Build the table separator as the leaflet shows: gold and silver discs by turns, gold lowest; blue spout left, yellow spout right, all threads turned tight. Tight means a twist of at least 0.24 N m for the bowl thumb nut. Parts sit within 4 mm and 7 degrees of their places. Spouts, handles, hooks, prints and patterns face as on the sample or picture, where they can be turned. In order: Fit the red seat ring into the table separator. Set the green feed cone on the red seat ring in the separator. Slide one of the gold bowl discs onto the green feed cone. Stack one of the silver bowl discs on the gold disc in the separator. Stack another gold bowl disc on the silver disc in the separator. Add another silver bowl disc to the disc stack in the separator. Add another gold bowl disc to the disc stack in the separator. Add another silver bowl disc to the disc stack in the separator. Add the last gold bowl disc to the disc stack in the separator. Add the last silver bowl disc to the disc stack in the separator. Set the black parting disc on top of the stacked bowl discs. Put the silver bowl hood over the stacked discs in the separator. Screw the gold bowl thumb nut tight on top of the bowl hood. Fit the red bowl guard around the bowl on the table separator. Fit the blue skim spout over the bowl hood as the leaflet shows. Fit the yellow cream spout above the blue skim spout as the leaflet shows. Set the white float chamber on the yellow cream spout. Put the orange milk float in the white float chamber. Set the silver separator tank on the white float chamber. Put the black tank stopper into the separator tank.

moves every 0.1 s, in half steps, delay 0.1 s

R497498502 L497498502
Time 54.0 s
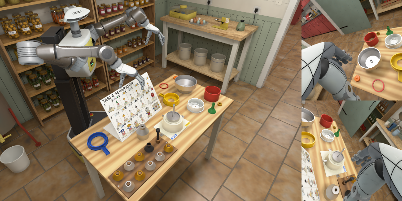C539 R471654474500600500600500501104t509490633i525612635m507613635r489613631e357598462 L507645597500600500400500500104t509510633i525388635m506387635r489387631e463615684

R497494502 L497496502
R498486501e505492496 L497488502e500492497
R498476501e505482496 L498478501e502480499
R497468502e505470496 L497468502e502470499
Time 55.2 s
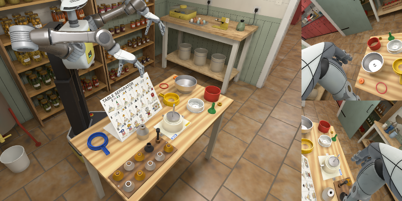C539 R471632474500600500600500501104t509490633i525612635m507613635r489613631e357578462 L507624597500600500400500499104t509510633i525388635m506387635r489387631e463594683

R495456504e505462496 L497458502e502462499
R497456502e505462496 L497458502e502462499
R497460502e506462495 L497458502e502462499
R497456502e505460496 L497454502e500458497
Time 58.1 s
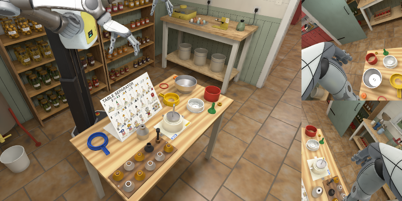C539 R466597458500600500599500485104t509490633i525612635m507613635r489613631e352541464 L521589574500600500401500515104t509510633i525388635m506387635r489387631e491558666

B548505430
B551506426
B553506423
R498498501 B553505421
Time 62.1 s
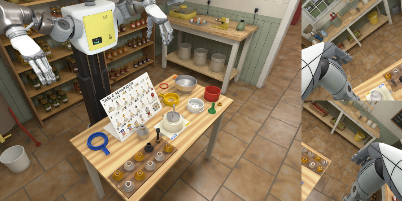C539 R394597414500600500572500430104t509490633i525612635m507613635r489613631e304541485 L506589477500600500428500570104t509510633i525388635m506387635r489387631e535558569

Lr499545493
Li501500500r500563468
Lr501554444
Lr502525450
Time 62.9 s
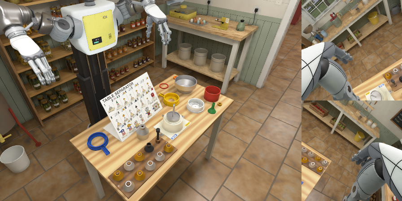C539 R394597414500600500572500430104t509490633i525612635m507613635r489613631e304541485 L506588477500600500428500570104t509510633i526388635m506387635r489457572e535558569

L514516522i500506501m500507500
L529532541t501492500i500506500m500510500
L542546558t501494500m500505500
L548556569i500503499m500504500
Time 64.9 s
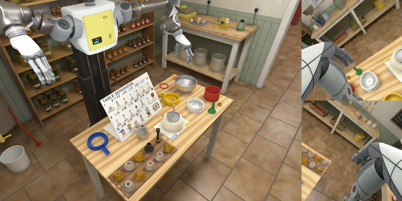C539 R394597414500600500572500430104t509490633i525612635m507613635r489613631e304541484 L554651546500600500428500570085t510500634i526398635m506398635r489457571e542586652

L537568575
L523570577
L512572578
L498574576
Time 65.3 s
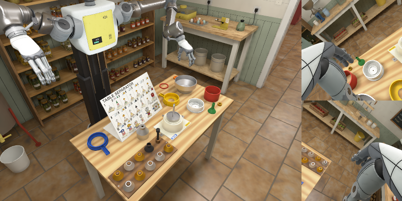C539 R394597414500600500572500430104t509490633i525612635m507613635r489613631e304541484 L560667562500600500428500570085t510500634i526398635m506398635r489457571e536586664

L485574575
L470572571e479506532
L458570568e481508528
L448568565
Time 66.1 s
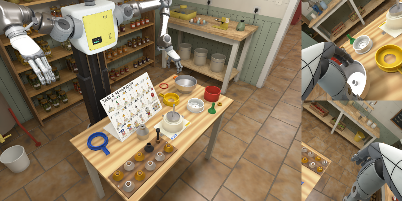C539 R394597414500600500572500430104t509490633i525612635m507613635r489613631e304541484 L541698590500600500428500570085t510500634i526398635m506398635r489457571e526594677

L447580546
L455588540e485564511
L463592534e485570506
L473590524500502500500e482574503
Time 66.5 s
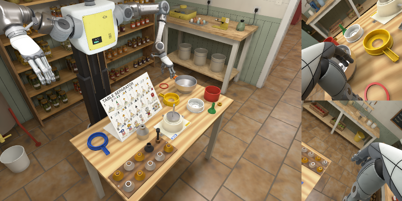C539 R394597414500600500572500430104t509490633i525612635m507613635r489613631e304541484 L531717598500600500428500570085t510500634i526398635m506398635r489457571e523608680

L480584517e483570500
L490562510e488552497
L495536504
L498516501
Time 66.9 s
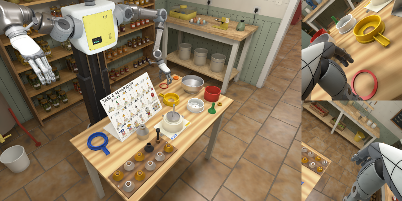C539 R394597414500600500572500430104t509490633i525612635m507613635r489613631e304541484 L529731601500600500429500570085t510500634i526398635m506398635r489457571e520620680

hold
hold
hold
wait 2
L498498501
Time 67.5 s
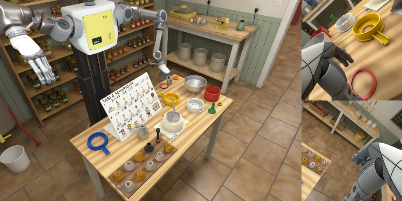C539 R394597414500600500572500430104t509490633i525612635m507613635r489613631e304541484 L528732601500600500429500570085t510500634i526398635m506398635r489457571e520620680

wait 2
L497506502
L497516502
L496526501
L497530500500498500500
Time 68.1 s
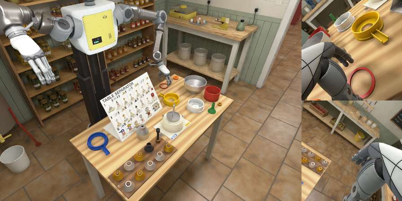C539 R394597414500600500572500430104t509490633i525612635m507613635r489613631e304541484 L528735601500600500429500570085t510500634i526398635m506398635r489457571e519623680

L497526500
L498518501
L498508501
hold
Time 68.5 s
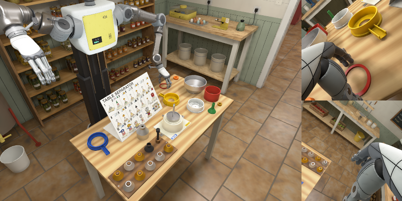C539 R394597414500600500572500430104t509490633i525612635m507613635r489613631e304541484 L528740601500600500428500570085t510500634i526398635m506398635r489457571e517627679

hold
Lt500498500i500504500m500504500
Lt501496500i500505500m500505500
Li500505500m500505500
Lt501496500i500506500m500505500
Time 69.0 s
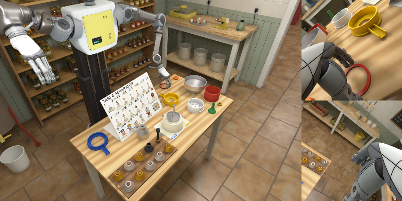C539 R394597414500600500572500430104t509490633i525612635m507613635r489613631e304541484 L528740601500600500428500570077t511496634i526403635m506403635r489457571e517627679

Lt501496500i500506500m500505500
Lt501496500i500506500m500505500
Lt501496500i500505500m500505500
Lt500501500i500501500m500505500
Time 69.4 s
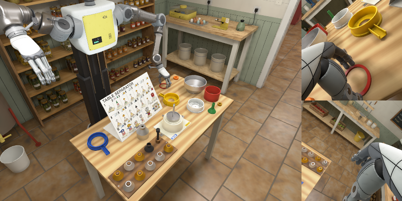C539 R394597414500600500572500430104t509490633i525612635m507613635r489613631e304541484 L528740601500600500428500570068t512493634i526409635m506408635r489457571e517627679

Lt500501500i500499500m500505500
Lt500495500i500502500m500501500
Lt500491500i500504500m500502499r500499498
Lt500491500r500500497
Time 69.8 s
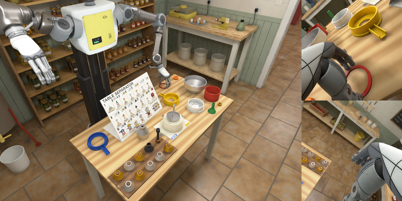C539 R394597414500600500572500430104t509490633i525612635m507613635r489613631e304541484 L528740601500600500428500570063t512490634i526411635m506411635r489457571e517627679

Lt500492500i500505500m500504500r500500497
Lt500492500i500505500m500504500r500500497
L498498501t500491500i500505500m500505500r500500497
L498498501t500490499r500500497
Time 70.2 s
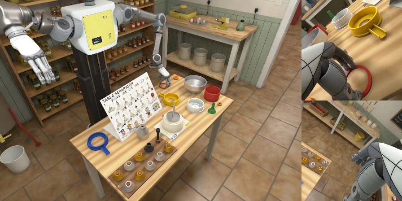C539 R394597414500600500572500430104t509490633i525612635m507613635r489613631e304541484 L528739601500600500428500570058t512487634i526415635m506412635r489457567e517627679

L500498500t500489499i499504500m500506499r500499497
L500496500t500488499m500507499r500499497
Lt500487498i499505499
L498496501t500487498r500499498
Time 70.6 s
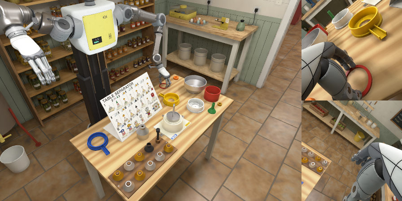C539 R394597414500600500572500430104t509490633i525612635m507613635r489613631e304541484 L528739600500600500428500570058t512487634i526415636m506411636r489456563e518627679

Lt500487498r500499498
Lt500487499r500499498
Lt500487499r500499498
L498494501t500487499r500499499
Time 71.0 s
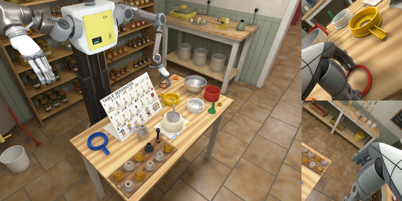C539 R394597414500600500572500430104t509490633i525612635m507613635r489613631e304541484 L528739601500600500428500570058t512487634i526415635m506411636r489454561e518627679

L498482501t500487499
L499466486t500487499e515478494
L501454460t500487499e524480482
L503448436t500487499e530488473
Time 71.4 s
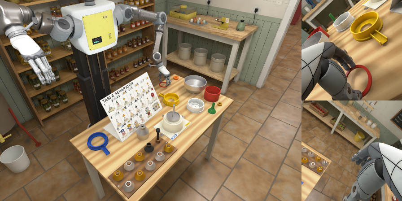C539 R394597414500600500572500430104t509490633i525612635m507613635r489613631e304541484 L528732596500600500428500570058t512487634i526415635m506411636r489454560e520623678

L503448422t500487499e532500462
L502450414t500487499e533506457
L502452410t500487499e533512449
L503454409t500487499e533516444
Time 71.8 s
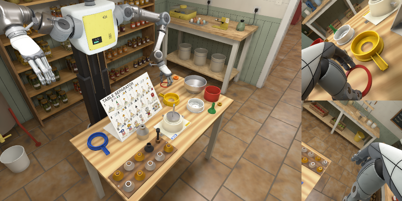C539 R394597414500600500572500430104t509490633i525612635m507613635r489613631e304541484 L529722578500600500428500570058t512487634i526415635m506411636r489454560e527624669

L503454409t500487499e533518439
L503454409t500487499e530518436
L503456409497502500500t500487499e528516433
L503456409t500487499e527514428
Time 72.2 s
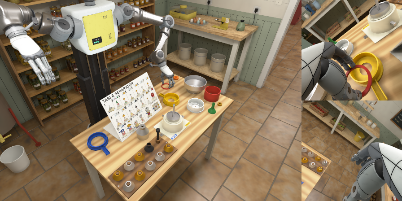C539 R394597414500600500572500430104t509490633i525612635m507613635r489613631e304541484 L530712558500600500429500570058t512487634i526415635m506411636r489454560e534628655

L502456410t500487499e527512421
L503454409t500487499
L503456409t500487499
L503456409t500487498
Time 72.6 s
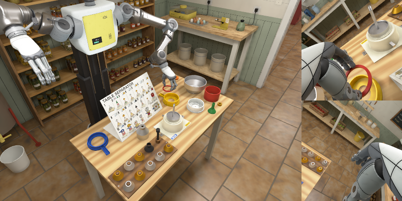C539 R394597414500600500572500430104t509490633i525612635m507613635r489613631e304541484 L531703537500600499429500570058t512487634i526415635m506411636r489454560e540630638

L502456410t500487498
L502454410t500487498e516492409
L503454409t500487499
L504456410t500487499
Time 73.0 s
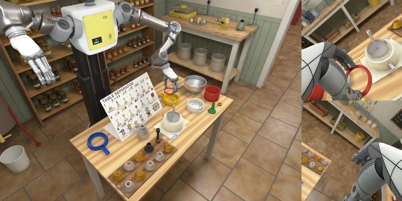C539 R394597414500600500572500430104t509490633i525612635m507613635r489613631e304541484 L532693517500600500429500570058t512487634i526415635m506411636r489454560e543629619

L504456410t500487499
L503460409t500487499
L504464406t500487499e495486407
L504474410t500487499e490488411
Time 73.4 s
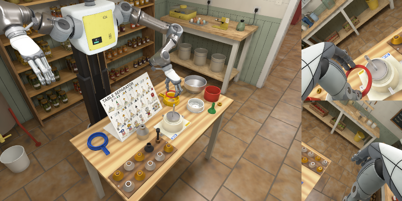C539 R394597414500600500572500430104t509490633i525612635m507613635r489613631e304541484 L533685496500600500429500570058t512487634i526415635m506411636r489454560e543627599

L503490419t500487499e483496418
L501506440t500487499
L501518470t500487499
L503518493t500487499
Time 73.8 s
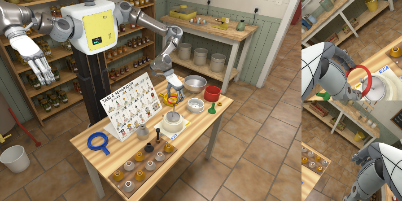C539 R394597413500600500572500430104t509490633i525612635m507613635r489613631e304541485 L534686482500600500429500570058t512487634i526415635m506411636r489454560e540627587

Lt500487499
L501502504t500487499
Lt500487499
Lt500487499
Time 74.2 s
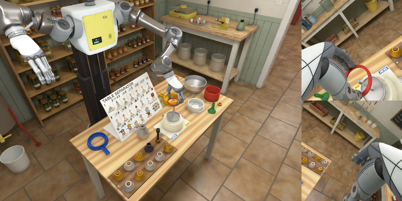C539 R394597414500600500572500430104t509490633i525612635m507613635r489613631e304541485 L534688482500600499429500570058t512487634i526415635m506411636r489454560e540628587

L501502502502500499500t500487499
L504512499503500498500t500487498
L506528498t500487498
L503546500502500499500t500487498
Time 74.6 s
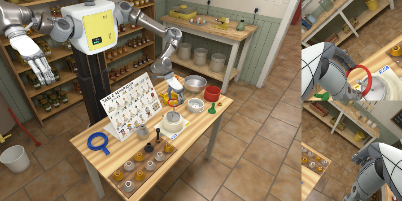C539 R394597414500600500572500430104t509490633i525612635m507613635r489613631e304541485 L535691481501600501429500570058t512487634i526415635m506411636r489454560e539629586

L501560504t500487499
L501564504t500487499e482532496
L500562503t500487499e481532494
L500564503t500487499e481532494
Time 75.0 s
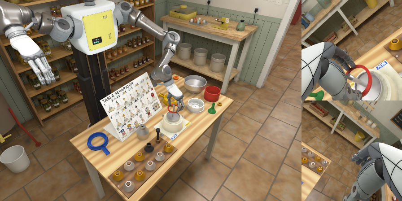C539 R394597414500600500572500430104t509490633i525612635m507613635r489613631e304541485 L535704481501600502429499570058t512487634i526415635m506411636r489454560e535636585

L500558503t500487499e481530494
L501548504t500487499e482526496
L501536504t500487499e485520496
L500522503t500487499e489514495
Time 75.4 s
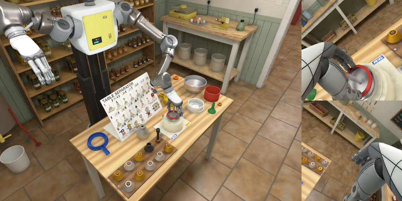C539 R394597413500600500572500430104t509490633i525612635m507613635r489613631e304541485 L535716481501600502429500570058t512487634i526415635m506411636r489454560e532642584

L500512503t500489499i500504500m501506499r500500501e494508495
L500506503t500496499i500499500m501501499r500502504
Lt499503500i500493500m501496500r500500507
Lt499506500i500490500m500494500r500502509
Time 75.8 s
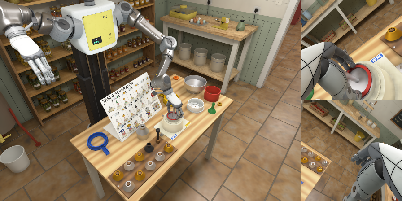C539 R394597414500600500572500430104t509490633i525612635m507613635r489613631e304541485 L535718482502600502429500570059t512487634i526414635m507411635r489455564e531643584

L501500502t499507500i500491500m500493500r500502507
Li500490500m500492501
Lt499507500i500488500m500492501
Lt499508500i501487500m500492501
Li501486500m500491501
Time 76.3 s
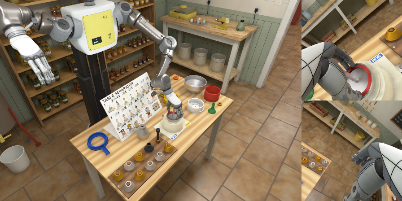C539 R393597414500600500572500430104t509490633i525612635m507613635r489613631e304541484 L535717482501600501429500570062t512488634i525412635m507409635r489457571e531643584

Lt499509499i501485499
L501500502t499509499i501483499m500501500
L503490500i502482499m500504500
L504476502t500498500i502482498
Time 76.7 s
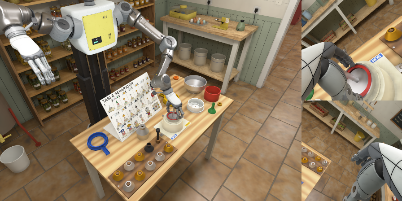C539 R394597414500600500572500430104t509490633i525612635m507613635r489613631e304541484 L534717482501600501429500570075t511497633i525409635m507402636r489457571e531642584

L507460513500506500500t501496501i501498500
L511450529500512500500i499508501m500501500
L520444552498514501500i499510501e541456554
L528444573500512503500t500499500e544450572
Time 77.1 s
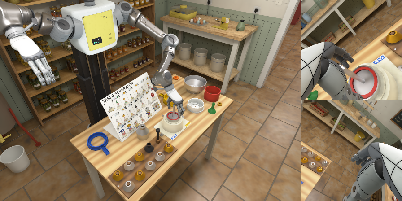C539 R394597413500600500572500430104t509490633i525612635m507613635r489613631e304541485 L537709485502600501433500574075t511494634i526401635m507405636r489457571e538636592

L534448584500512503500i500503500e540450582
L536450585500512500500e535448586
L538452586501510502500
L536454587501508502500
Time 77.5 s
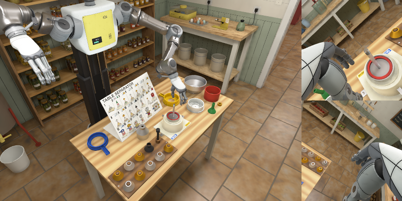C539 R394597414500600500572500430104t509490633i525612635m507613635r489613631e304541485 L544698503502600500440501580072t511493634i526405635m507405636r489457571e545625611

L537456589501510502500
L537456589501512502500
L537454589500514503500e505428585
L537456589498514501500e499422584
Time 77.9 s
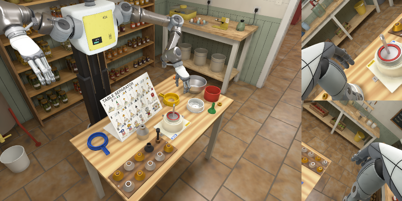C539 R394597414500600500572500430104t509490633i525612635m507613635r489613631e304541484 L552688521501600500447500585072t511493634i526405635m507405636r489457571e547612631

L538456586500512500500e493426579
L536456587501512502500
L536454587501512502500
L536456585501512502500
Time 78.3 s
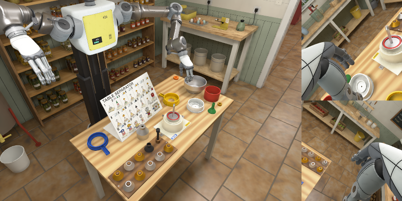C539 R394597414500600500572500430104t509490633i525612635m507613635r489613631e304541484 L560679540501600500455500589072t511493634i526405635m507405636r489457571e544595649

L533460580500512503500
L529464571498510501500
L521474549500508500500
L511486529
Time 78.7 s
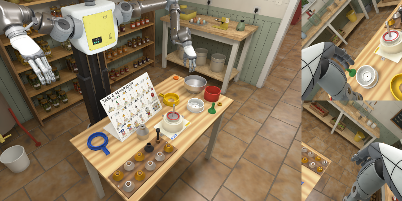C539 R394597414500600500572500430104t509490633i525612635m507613635r489613631e304541484 L566670556500600499463501593072t511493634i526405635m507405636r489457571e538583659

L504492512
L500496503
hold
hold
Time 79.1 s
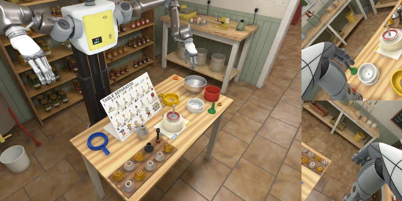C539 R394597414500600500572500430104t509490633i525612635m507613635r489613631e304541484 L568669559500600500464500593072t511493634i526405635m507405636r489457571e538582660

hold
hold
L497500502
hold
hold
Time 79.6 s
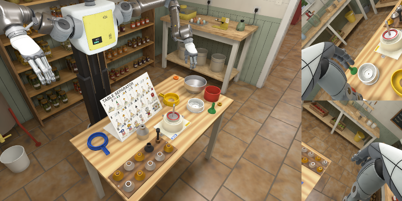C539 R394597414500600500572500430104t509490633i525612635m507613635r489613631e304541484 L567669559500600500464500593072t511493634i526405635m507405636r489457571e538582660

hold
B504500500
B515499500
B528499499
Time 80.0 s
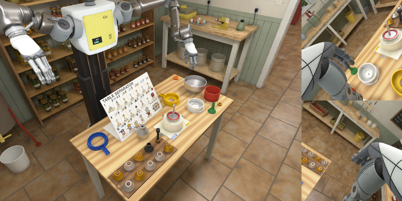C539 R395596413500600500572500430104t509490633i525612635m507613635r489613631e306541482 L568669558500600499464501593072t511493634i526405635m507405636r489457571e540582658

B538499499
B544499499
B543499500
B536499500
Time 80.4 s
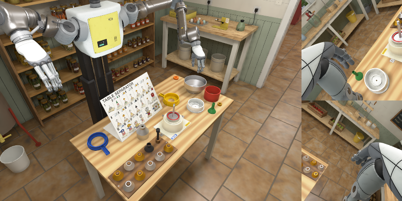C539 R409597398500600500572501430104t509490633i525612635m507613635r489613631e318541469 L582670543500600500464500593072t511493634i526405635m507405636r489457571e552582645

B525500499
B512500499
hold
hold
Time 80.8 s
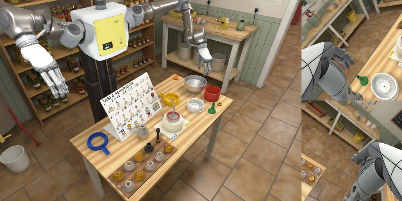C539 R412597395500600500572500430104t509490633i525612635m507613635r489613631e322540467 L586669539500600500464500593072t511493634i526405635m507405636r489457571e556581641

hold
hold
hold
hold
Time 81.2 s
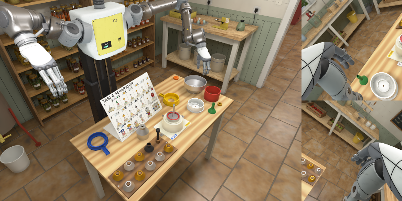C539 R412597394500600500572500430104t509490633i525612635m507613635r489613631e323541465 L586670539500600500464500593072t511493634i526405635m507405636r489457571e557582640

hold
hold
hold
L505510496500498500500i500502500m500501500
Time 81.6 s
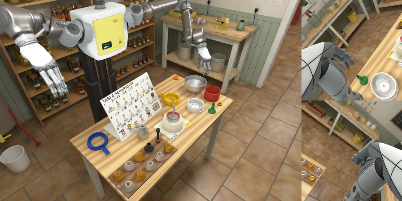C539 R412597395500600500572500430104t509490633i525612635m507613635r489613631e323541465 L586669539500600500464500593072t511493634i526405635m507405636r489457571e557582641

L513524488500496500500t501496500i500505500m500505500
L524544478500494500500t501493500i500509500m500508500
L531560471500490500500t502490500i500510500m500510500
L535574467500488500500t502489500i500511500m500511500
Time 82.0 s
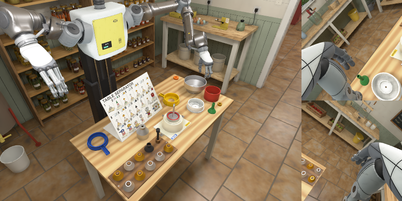C539 R412597394500600500572500430104t509490633i525612635m507613635r489613631e323541465 L591678534499600500460500591057t512487634i526414635m506413636r489457571e560590635

L541582465499488498500t502490500i500511500m500511499
L542584462499488498500t502490500i500505500m500506499
L542584462499486498500t501493500i500505500m500506500
L542584462500486497500t500497500i500503500m500504500
